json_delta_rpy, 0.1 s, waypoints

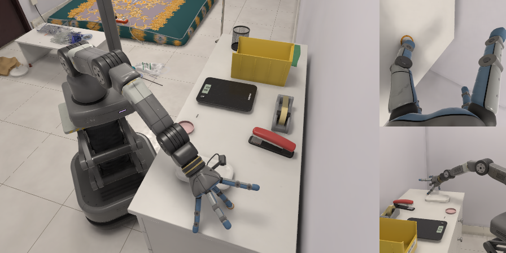R 707 209 60, 81 26 -52, 58 -46 68, 126, tips 0 -71 124, 95 0 110, 0 72 123, -95 0 110. Camera 953 -4 683, -64 30 -71, 44 90 -2

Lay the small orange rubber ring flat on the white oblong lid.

{"arm": {"position": {"x": -17.7, "y": -24.7, "z": -5.0}, "rotation": {"roll": -2.1, "pitch": 5.4, "yaw": -1.7}, "thumb": {"thumb_x": 0.0, "thumb_y": -2.6, "thumb_z": -0.7}, "index": {"index_x": 1.8, "index_y": 0.0, "index_z": -0.9}, "middle": {"middle_x": 0.0, "middle_y": -0.1, "middle_z": 0.0}, "ring": {"ring_x": -1.8, "ring_y": 0.0, "ring_z": -0.9}}}
